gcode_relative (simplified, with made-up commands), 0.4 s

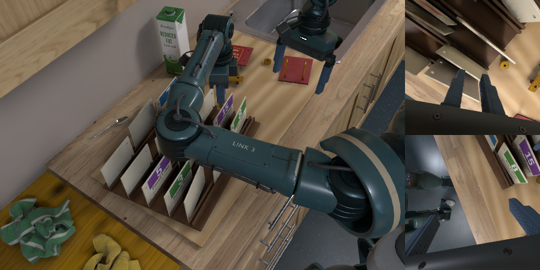R 371 103 248, -9 23 -97, 94 35 0, 110. L 508 242 146, 0 1 -100, 87 -50 0, 24. Base. Camera -187 559 878, 61 -22 -76, -43 -90 -8

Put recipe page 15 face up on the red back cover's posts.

T2 G91 G1 X-2.0 Y-12.3 Z-5.1 A-0.1 B-0.3 C22.7 S24.4
